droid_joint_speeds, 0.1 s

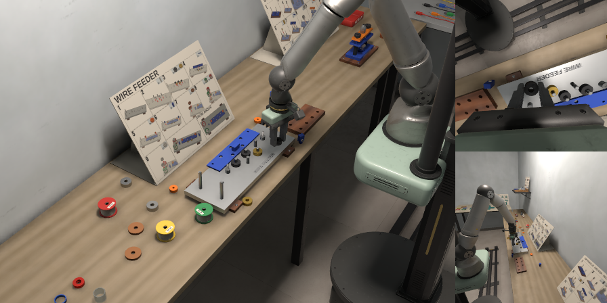R joints -31 24 8 124 -6 33 59, 364 254 77, 0 0 -100, 26 97 0, 29. Torso joints 501. Base. Camera -333 1532 1201, 44 -64 -63, -82 -57 0

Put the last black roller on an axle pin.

[0.13, 0.34, -0.03, -0.61, 0.00, 0.28, -0.20, 1.00, 0.001, 0.000, 0.000, 0.00]
